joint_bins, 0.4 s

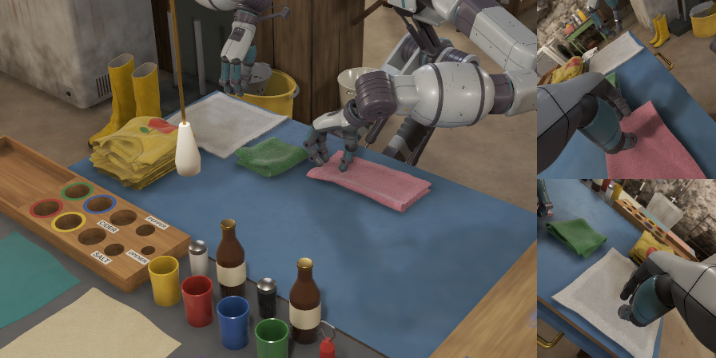R joints 119 41 -83 132 53 -83 71, 608 4 881, 1 0 -100, 94 35 1, 10, tips 21 43 153, 29 74 154, 6 73 154. L joints 69 76 -32 111 109 -71 -51, 608 375 825, 0 -2 -100, -25 97 -2, 35, tips 21 -30 153, 29 -86 155, 6 -86 154. Torso joints 291. Base. Camera 1669 1528 1805, -50 -67 -55, -79 62 -3

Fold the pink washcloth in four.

128 128 128 128 128 128 128 22 128 128 128 128 128 128 128 128 128 127 128 128 128 128 128 127 20 129 112 124 128 139 125 128 134 126 128 128 128 128
